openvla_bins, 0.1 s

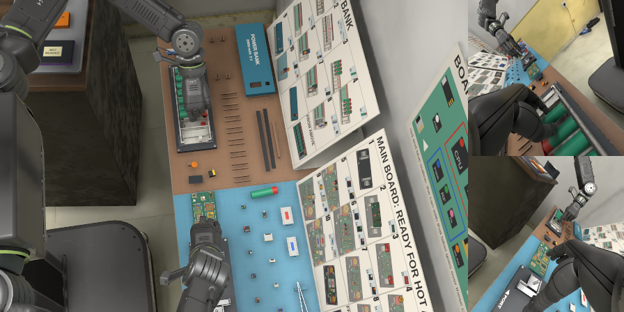R -73 198 1228, -1 40 92, -7 -91 40, 81, tips 13 -10 103, 18 89 104, 3 90 105, -11 90 102, -24 88 86. L -103 -109 1411, 1 40 92, -13 -91 39, 9, tips 13 -25 104, 13 -56 105, 5 -38 53, -8 -35 47, -18 -35 43. Base. Camera 2140, 1 -40 -92

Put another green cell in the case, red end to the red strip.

128 128 128 128 128 128 255 128 128 128 128 128 128 128 128 128 128 128 128 128 128 128 128 127 126 128 127 128 32 128 128 128 128 129 128 128 128 128 128 128 128 128 128 128 128 128 128
